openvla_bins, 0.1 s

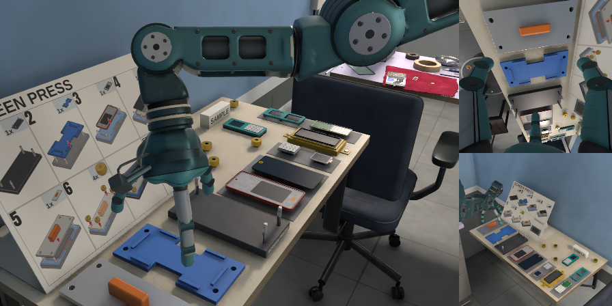R -88 93 685, -9 78 61, -36 -60 72, 148, tips 0 -84 153, 73 42 153, -73 42 153. Base. Camera 1392, 3 -87 -49

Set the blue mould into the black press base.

129 129 139 122 154 144 255 128 128 128 128 128 128 128 128 128 128 128 128
